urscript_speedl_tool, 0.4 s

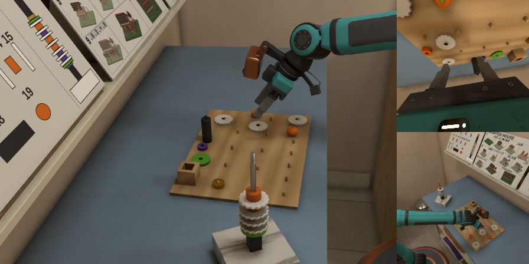R 117 646 1170, -57 82 9, -16 -1 -99, 65. Camera 1564, -4 52 85, 100 7 0

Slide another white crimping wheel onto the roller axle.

speedl(in_tool([0.039, -0.050, 0.071, 0.00, 0.00, 0.00]), a=5)
rq_move(104)
